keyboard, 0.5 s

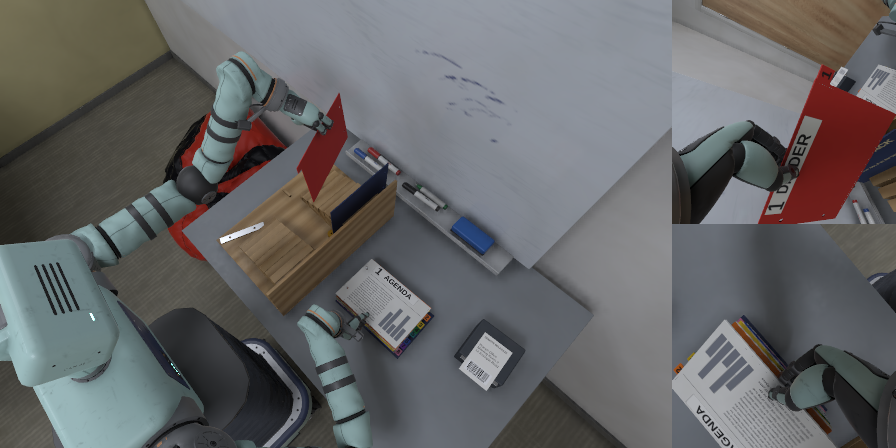R -5 1052 258, 66 45 60, -24 88 -40, 0, tips 15 34 104, 18 46 106, 4 45 105. L -83 690 579, 35 91 24, -86 21 47, 0, tips 13 -33 103, 17 -42 104, 3 -42 105. Base. Camera 1872, -7 89 45, 100 8 0

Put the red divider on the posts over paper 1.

R> a6 r1 s8 j9 z11 thumb -2 -16 3 index 1 15 3 middle 0 9 1 L> d49 r96 s108 k6 q17 l10
